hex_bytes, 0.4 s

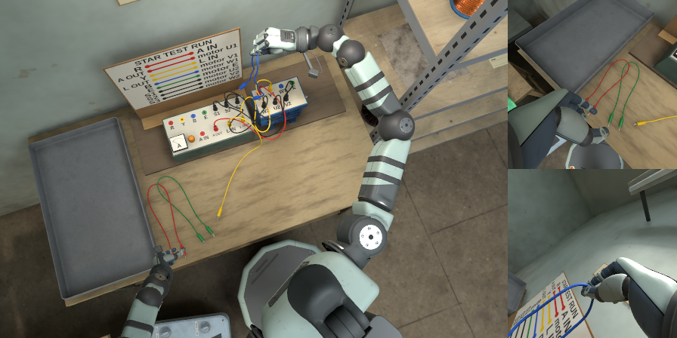R -2 964 557, -77 64 -2, -64 -77 -2, 0, tips 12 36 105, 15 42 105, 6 38 53, -8 36 47. L -239 1256 48, 56 65 51, 76 -65 0, 17, tips 13 -19 104, 13 -60 105, 5 -37 62, -8 -34 56. Base. Camera 2268, 0 97 24, 100 0 0

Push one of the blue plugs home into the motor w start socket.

800800800800800800FFF800800800800800800800800800800800800800800800800800800C8D800800800800800800800800800800800800800800800
